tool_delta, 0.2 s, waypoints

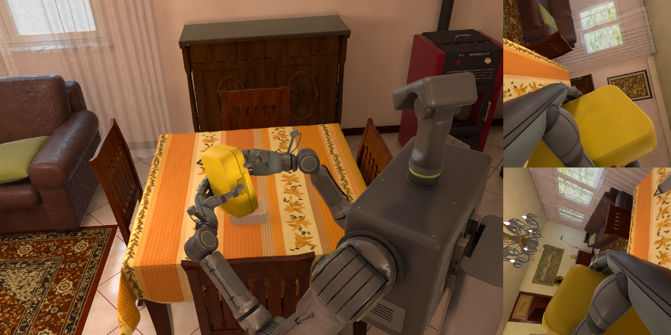R -100 734 1156, -80 -20 -56, -59 28 75, 114, tips 19 -21 143, 25 129 146, 5 131 146, -15 131 142, -33 128 119. L -125 783 1114, 65 -29 70, 65 -28 -71, 114, tips 18 26 139, 25 -136 141, 5 -136 142, -15 -136 139, -34 -139 110. Camera 1214, -3 55 84, 100 5 0

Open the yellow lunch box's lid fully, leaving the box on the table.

R500499501501501500500t495525504i500480505m500488502r501488503l498497502 L500500501500500500500t500501500i500503502m500502501r500501500l500500500
